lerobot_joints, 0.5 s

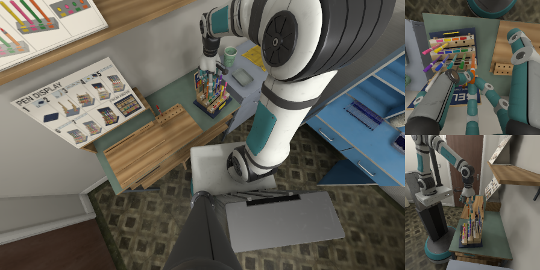R joints -11 11 112 1 57 -61, 518 93 1153, 0 1 -100, 32 95 1, 5, tips 0 -11 146, 90 -29 145, 7 8 146, -6 8 147, -98 -32 141. Torso joints 786. Base. Camera -3 181 1706, 36 -4 -93, -11 -99 0
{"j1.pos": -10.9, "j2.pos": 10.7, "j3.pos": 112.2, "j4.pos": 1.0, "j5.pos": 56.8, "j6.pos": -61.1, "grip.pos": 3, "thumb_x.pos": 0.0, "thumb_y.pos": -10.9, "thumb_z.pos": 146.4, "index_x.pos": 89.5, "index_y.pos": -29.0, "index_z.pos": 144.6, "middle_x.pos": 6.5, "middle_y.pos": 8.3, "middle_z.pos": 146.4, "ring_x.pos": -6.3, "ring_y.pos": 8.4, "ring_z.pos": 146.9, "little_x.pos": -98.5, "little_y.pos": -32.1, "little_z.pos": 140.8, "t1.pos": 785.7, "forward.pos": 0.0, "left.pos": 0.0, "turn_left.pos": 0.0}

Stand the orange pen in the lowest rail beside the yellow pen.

{"j1.pos": -2.4, "j2.pos": 18.9, "j3.pos": 113.8, "j4.pos": 0.0, "j5.pos": 46.6, "j6.pos": -51.2, "grip.pos": 0, "thumb_x.pos": 0.0, "thumb_y.pos": -4.5, "thumb_z.pos": 142.9, "index_x.pos": 89.1, "index_y.pos": -29.0, "index_z.pos": 145.0, "middle_x.pos": 2.5, "middle_y.pos": 2.7, "middle_z.pos": 142.7, "ring_x.pos": -3.1, "ring_y.pos": 3.4, "ring_z.pos": 144.1, "little_x.pos": -91.0, "little_y.pos": -29.3, "little_z.pos": 144.8, "t1.pos": 785.8, "forward.pos": 0.0, "left.pos": 0.0, "turn_left.pos": 0.0}
